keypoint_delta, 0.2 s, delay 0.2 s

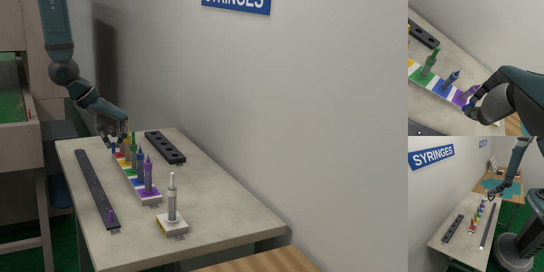R -235 425 1075, 0 100 0, 97 0 25, 0, tips 15 35 124, 16 57 125, 7 44 70. Base. Camera 597, 1 34 94, 100 -3 0

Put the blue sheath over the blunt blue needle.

R547480559497500496505500503t500502500i500498499m500500501 B500500500
